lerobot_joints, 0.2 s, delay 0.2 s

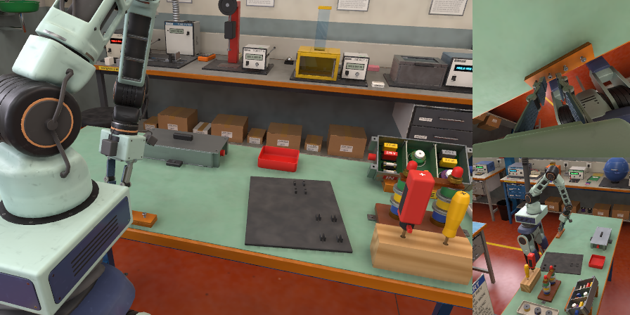R joints 23 40 31 135 -26 31 -135, 272 57 45, -31 9 -95, -27 -96 0, 26. Torso joints 445. Base. Camera -371 -411 555, 87 21 -45, 25 -97 3
{"j1.pos": 23.2, "j2.pos": 39.7, "j3.pos": 31.5, "j4.pos": 134.6, "j5.pos": -25.5, "j6.pos": 31.3, "j7.pos": -135.0, "grip.pos": 19, "t1.pos": 445.4, "forward.pos": 0.0, "left.pos": 0.0, "turn_left.pos": 0.0}

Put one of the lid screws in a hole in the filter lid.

{"j1.pos": 22.9, "j2.pos": 39.8, "j3.pos": 31.3, "j4.pos": 134.5, "j5.pos": -25.8, "j6.pos": 31.2, "j7.pos": -135.1, "grip.pos": 0, "t1.pos": 445.4, "forward.pos": 0.2, "left.pos": -0.1, "turn_left.pos": 0.0}
